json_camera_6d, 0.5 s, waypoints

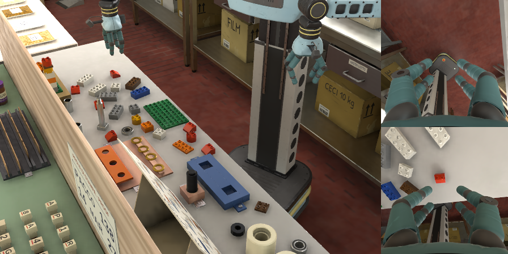R -289 -301 1827, 3 83 56, -38 -51 77, 44, tips 19 -30 131, 19 30 131, -19 30 131, -19 -30 131. L 341 -152 1445, 2 82 57, -100 4 -3, 44, tips 19 30 131, 19 -30 131, -19 -30 131, -19 30 131. Base. Camera 899, -2 -82 -57
{"right": {"position": [-0.289, -0.301, 1.827], "rotation": [-0.924, 0.236, -0.300, -0.380, -0.510, 0.772], "gripper": 0.044, "thumb": [0.019, -0.030, 0.131], "index": [0.019, 0.030, 0.131], "middle": [-0.019, 0.030, 0.131], "ring": [-0.019, -0.030, 0.131]}, "left": {"position": [0.341, -0.152, 1.445], "rotation": [0.051, 0.571, -0.819, -0.999, 0.044, -0.031], "gripper": 0.044, "thumb": [0.019, 0.030, 0.131], "index": [0.019, -0.030, 0.131], "middle": [-0.019, -0.030, 0.131], "ring": [-0.019, 0.030, 0.131]}, "base": [0.000, 0.000, 0.000]}

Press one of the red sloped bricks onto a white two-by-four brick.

{"right": {"position": [-0.286, -0.291, 1.823], "rotation": [-0.871, 0.291, -0.394, -0.490, -0.488, 0.722], "gripper": 0.044, "thumb": [0.019, -0.030, 0.131], "index": [0.019, 0.030, 0.131], "middle": [-0.019, 0.030, 0.131], "ring": [-0.019, -0.030, 0.131]}, "left": {"position": [0.341, -0.152, 1.445], "rotation": [0.050, 0.572, -0.819, -0.999, 0.043, -0.031], "gripper": 0.044, "thumb": [0.019, 0.030, 0.131], "index": [0.019, -0.030, 0.131], "middle": [-0.019, -0.030, 0.131], "ring": [-0.019, 0.030, 0.131]}, "base": [0.000, 0.000, 0.000]}
